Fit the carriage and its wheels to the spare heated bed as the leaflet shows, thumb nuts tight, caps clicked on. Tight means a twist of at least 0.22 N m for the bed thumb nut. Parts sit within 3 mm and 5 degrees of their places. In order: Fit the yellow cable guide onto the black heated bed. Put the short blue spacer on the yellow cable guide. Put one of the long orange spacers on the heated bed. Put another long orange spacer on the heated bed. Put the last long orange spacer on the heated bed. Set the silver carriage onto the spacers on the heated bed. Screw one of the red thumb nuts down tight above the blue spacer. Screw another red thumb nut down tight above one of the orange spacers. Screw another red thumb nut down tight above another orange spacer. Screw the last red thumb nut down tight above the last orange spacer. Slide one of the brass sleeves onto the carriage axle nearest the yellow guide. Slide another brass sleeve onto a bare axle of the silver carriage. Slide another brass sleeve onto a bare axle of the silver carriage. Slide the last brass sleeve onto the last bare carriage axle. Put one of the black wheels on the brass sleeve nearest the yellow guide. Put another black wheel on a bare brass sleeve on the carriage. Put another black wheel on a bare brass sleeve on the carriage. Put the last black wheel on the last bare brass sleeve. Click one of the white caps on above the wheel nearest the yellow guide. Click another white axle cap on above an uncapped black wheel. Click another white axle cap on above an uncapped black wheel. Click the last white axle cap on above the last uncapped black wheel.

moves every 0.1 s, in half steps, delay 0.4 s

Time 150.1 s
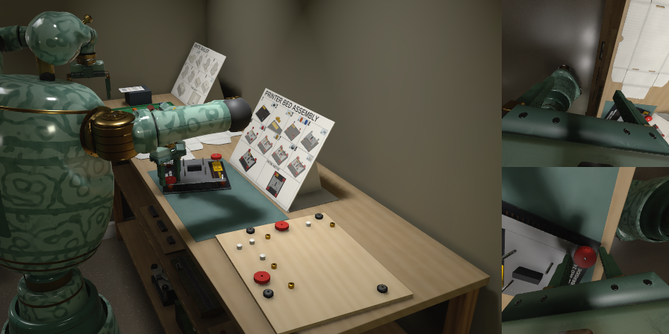C525 R434682598500600500449500414049e487607553 L357631664500600501594499533110e288579644

R500500497498384501500
R502498499500384500500
R500498500500384500500
R499498498500392500460
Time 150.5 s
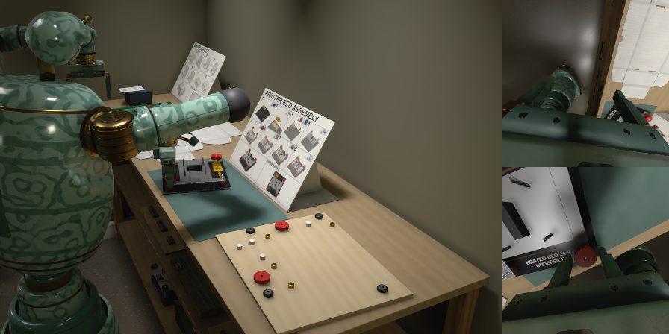C525 R434682598500600500534500406049e486601554 L357631664500600501594499533110e288579644

R500500500500432500460
R499500498500476500460
R500500500500496500490
R500500500500508500490
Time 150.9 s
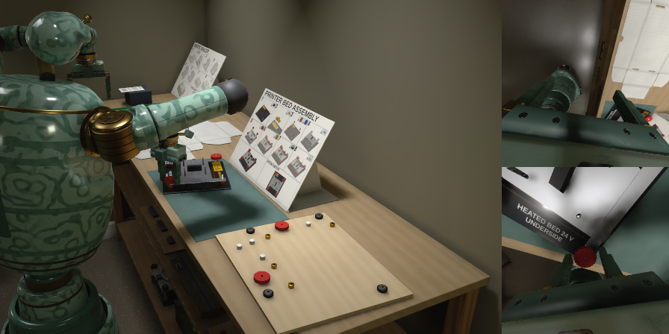C525 R434682598500600500594500465049e484596555 L357631664500600501594499533110e288579644

R500500500500550500490
R500500500500592500500
R500500500500612500500
R500500500500616500500
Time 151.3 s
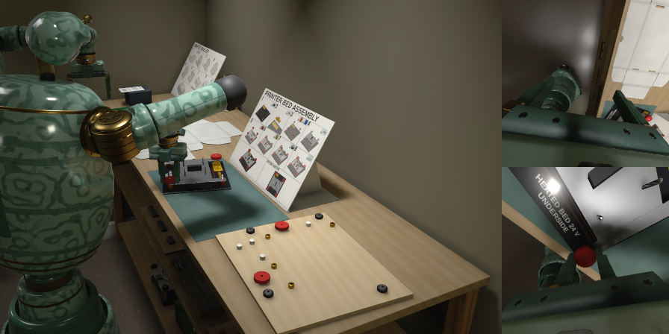C525 R434682598500600500599500484036e484595556 L357631664500600501594499533110e288579644

R500500500500618500500
R500500500500618500500
R500500500500616500500
R500500500500616500500
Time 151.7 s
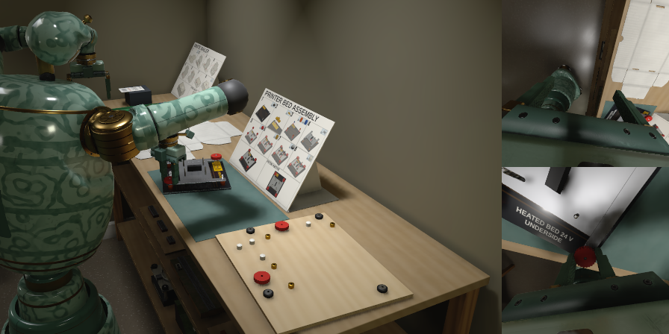C525 R434682598500600500567500426036e485600554 L357631664500600501594499533110e288579644

R500500500500616500500
R500500500500616500500
R500500500500618500500
R500498500500618500500
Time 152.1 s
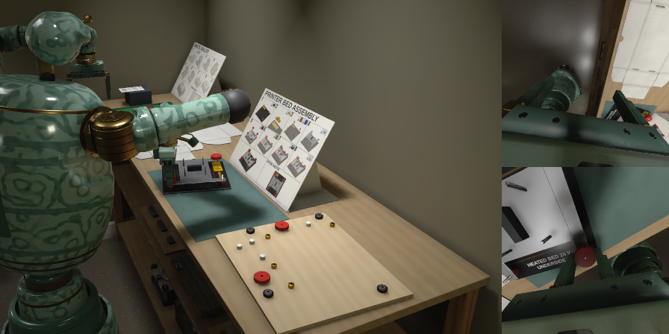C525 R434682598500600500486500401036e487606553 L357631664500600501594499534110e288579644

R500498500500616500500
R499498498500616500500
R499498498500618500500
R499498498500618500500
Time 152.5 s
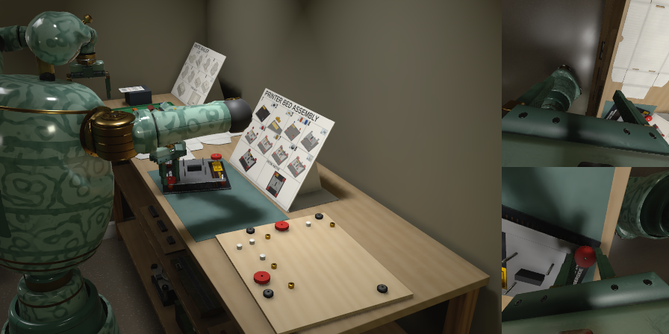C525 R434682598500600500415500448036e488612552 L357631664500600501594499533110e288579644

R499498498500616500500
R499498498500616500500
R497498500501616502500
R498498501501616502500
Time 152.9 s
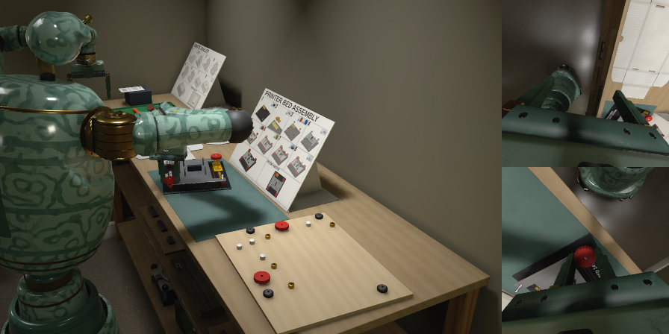C525 R434682598500600500405500532036e488619550 L357631664500600501594499533110e288579644

R498498501501616502500
R498498501501616502500
R498498501501616502500
R498498501501618502500
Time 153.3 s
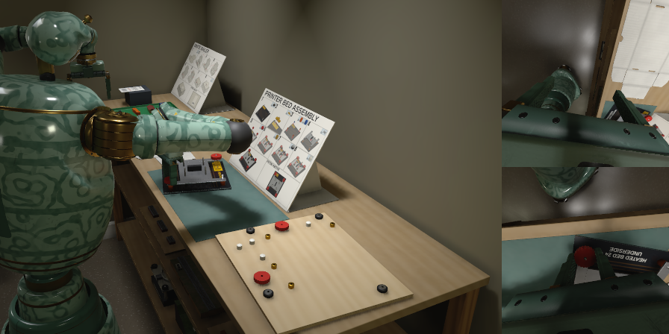C525 R434682598500600500464500593036e487626549 L357631664500600501594499533110e288579644

R498498501500618500500
R498498501500608500500
R500498500500568500500
hold
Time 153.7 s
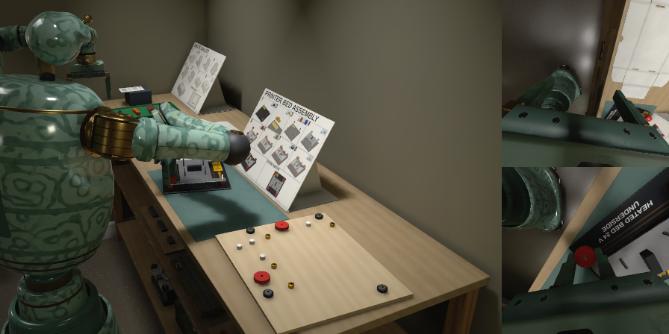C525 R434682598500600500548500587036e486634548 L357631664500600501594499533110e288579644

hold
hold
R500498500500500500513
hold
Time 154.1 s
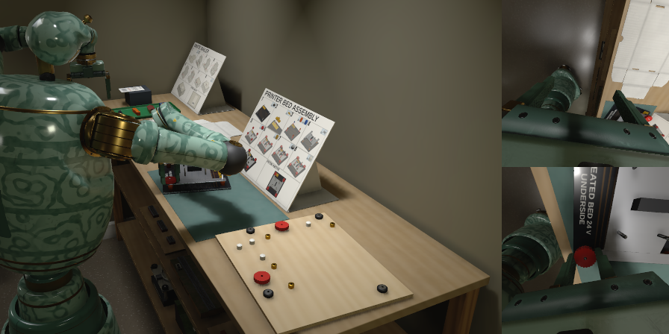C525 R434682598500600500591500542036e484639547 L357631664500600501594499533110e288579644

hold
hold
R499500498500472500500
R499500498500426500500
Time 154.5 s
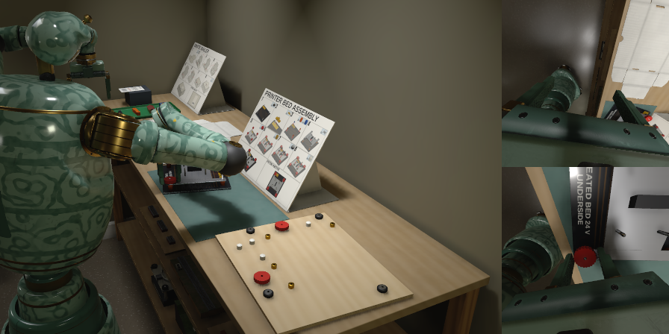C525 R434682598500600500591500541049e484639547 L357631664500600501594499533110e288579644

R500498500500394500500
R500498500500384500500
R499500498500384500500
R499498498500384500500
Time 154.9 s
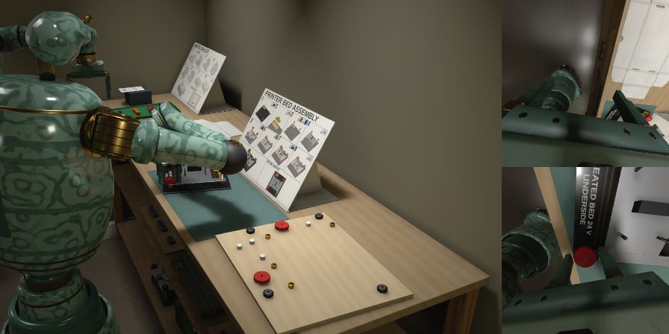C525 R434682598500600500578500563049e485636548 L357631664500600501594499533110e288579644

R499498498500384500500
R500498500501384502500
R500500500501384502500
R500500497500384500500
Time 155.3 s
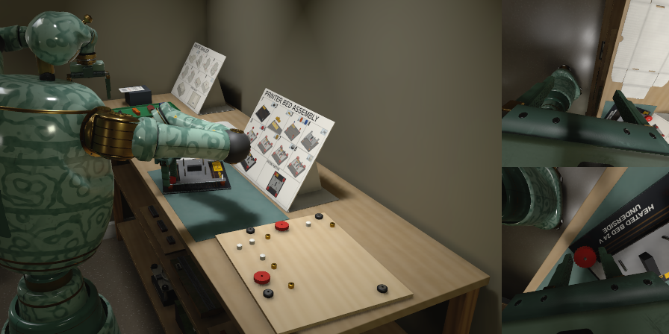C525 R434682598500600500502500600049e487628549 L357631664500600501594499533110e288579644

R500498497500382500500
R499498498500384500500
R500498500500384500500
R500498500500384500500
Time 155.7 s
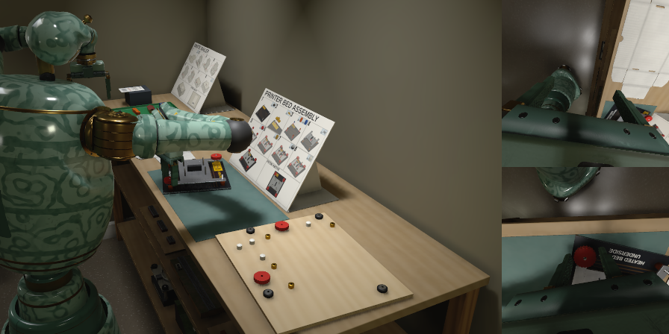C525 R434682598500600500425500566049e488621550 L357631664500600501594499533110e288579644

R500498500500384500500
R499498498500384500500
R499498498501384502500
R499498498501382502500
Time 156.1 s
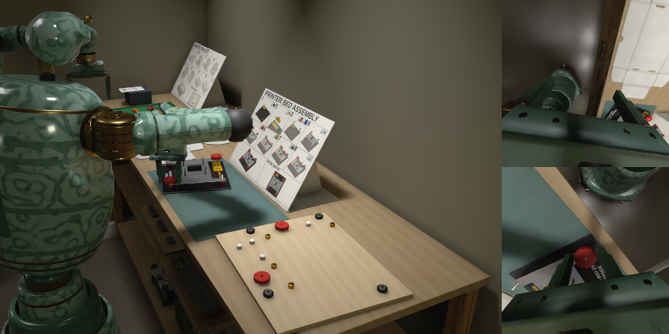C525 R434682598500600500401500484049e488614552 L357631664500600501594499533110e288579644

R500500500500382500500
R500500500500384500500
R500498500500384500500
R499498498500384500500
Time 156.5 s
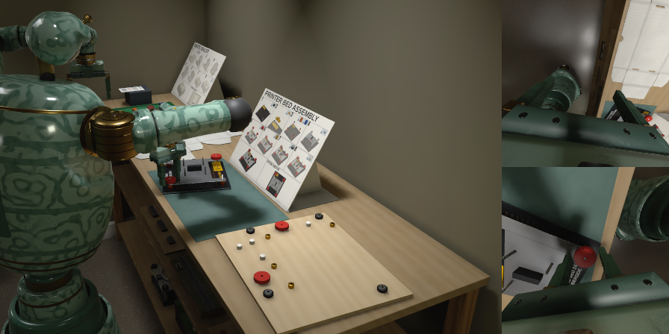C525 R434682598500600500449500414049e487607553 L357631664500600501594499533110e288579644

R499498498500384500500
R499500498500384500500
R502500499500382500500
R502498499500382500500
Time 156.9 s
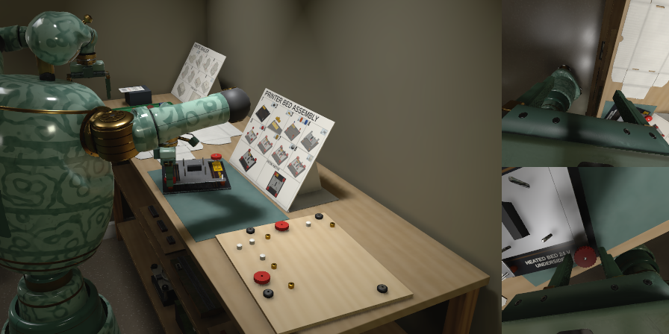C525 R434682598500600500534500406049e486601554 L357631664500600501594499533110e288579644

R499498498500410500460
R500498500500456500460
R500500500500490500464
hold
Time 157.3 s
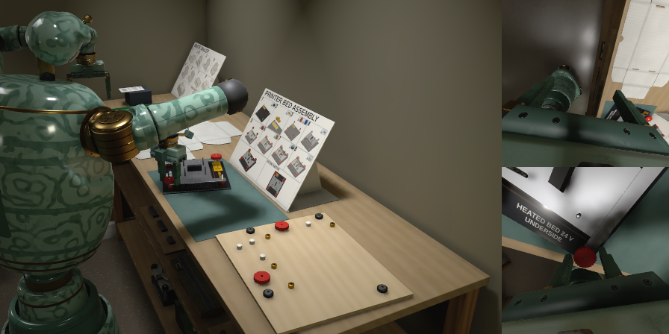C525 R434682598500600500594500466049e484596555 L357631664500600501594499533110e288579644

R500500500500526500500
R500500500500572500500
R500500500500606500500
R500500500500616500500
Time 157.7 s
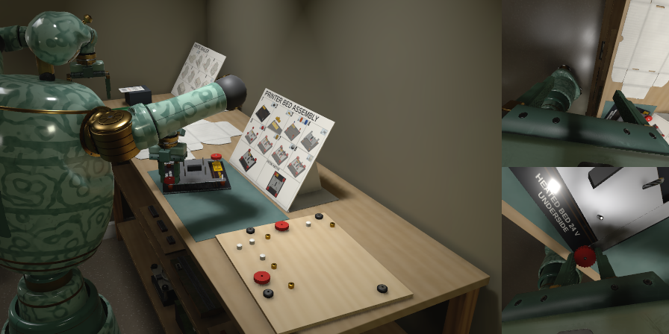C525 R434682598500600500599500485035e484595556 L357631664500600501594499533110e288579644

R500500500500618500500
R500500500500618500500
R502500499500616500500
R502500499500616500500
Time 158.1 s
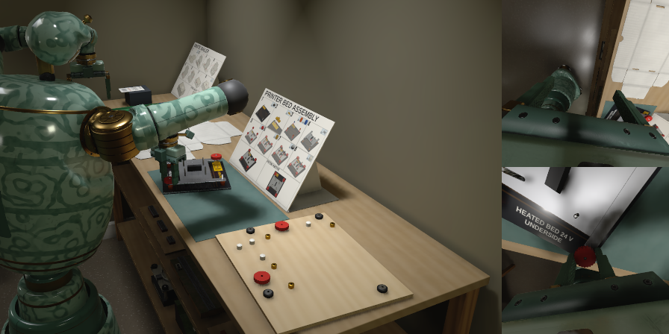C525 R434682598500600500567500426035e485599555 L357631664500600501594499533110e288579644

R502500499498616501500e503520497
R502500499498618501500
R502500499500618500500
R499500498500616500500
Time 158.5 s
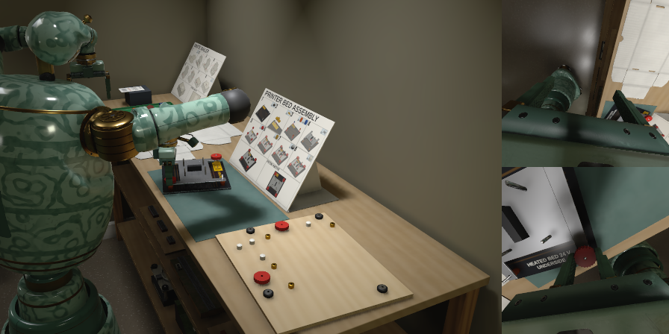C525 R434682598500600500486501401035e487605553 L357631664500600501594499534110e288579644

R499498498500616500500
R499498498500616500500
R499498498500618500500
R499498498500618500500
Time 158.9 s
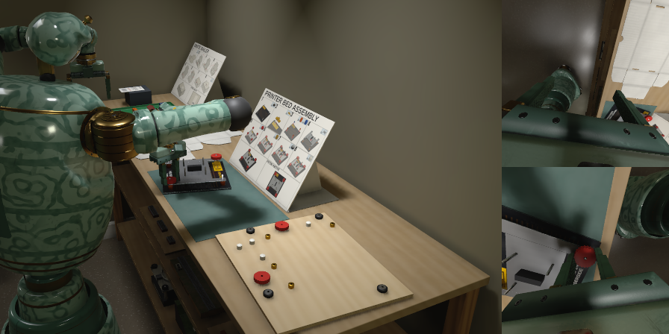C525 R434682598500600500415500448035e488610552 L357631664500600501594499533110e288580644

R499498498501616502500
R499498498501616502500
R499498498501616502500
R497498500501616502500
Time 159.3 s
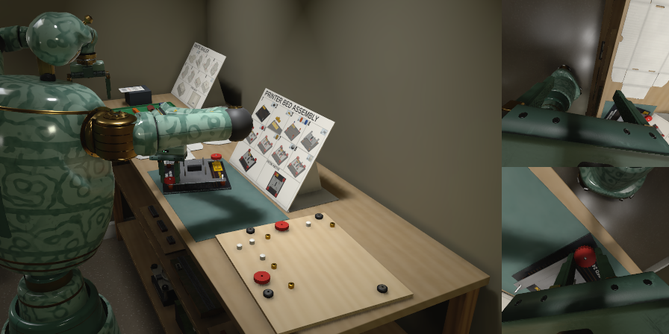C525 R434682598500600500405500532035e488617551 L357631664500600501594499533110e288580644

R497498500501618502500
R497498500501616502500
R497498500501616502500
R497498500501616502500
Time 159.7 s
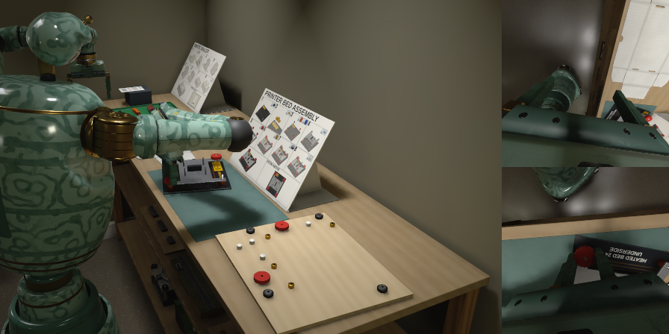C525 R434682598501600500464500593035e488624550 L357631664500600501594499533110e288580644

R498498501501616502500
R498498501501618502500
R498498501501590502500
R498498501501544502500
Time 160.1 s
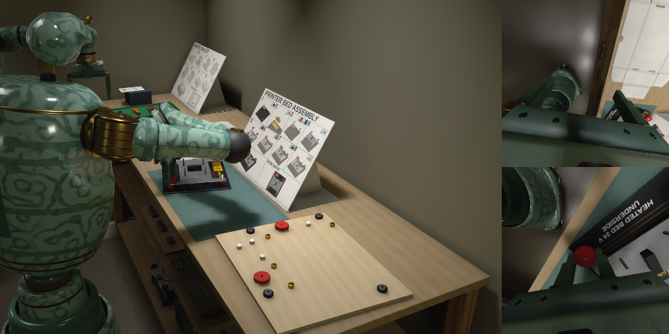C525 R434682598500600500548500587035e486632549 L357631664500600501594499533110e288580644

hold
hold
R498498501500498500513
hold
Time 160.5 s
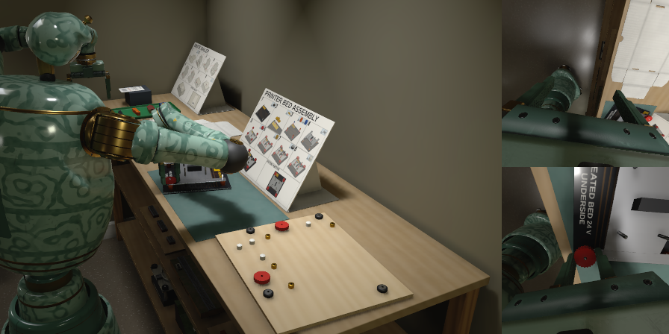C525 R434682598500600500591500542035e485637548 L357631664500600501594499533110e288580644

hold
hold
R499500498501492502500
R499500498501452502500
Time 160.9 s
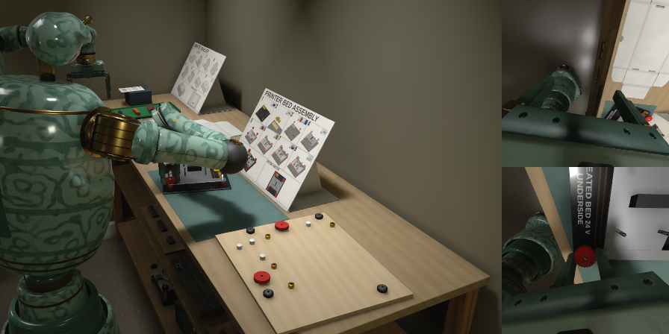C525 R434682598500600500591500541048e485637548 L357631664500600501594499533110e288580644

R500498500502408499500
R500498500502386499500
R499498498500382500500
R500500497499384498500
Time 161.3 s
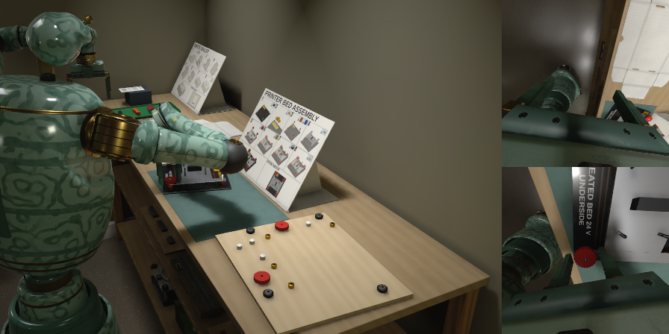C525 R434682598500600500584500554048e485636548 L357631664500600501594499533110e288580644

R502500499500384500500
R500498500500384500500
R499498498500384500500
R499498498500384500500
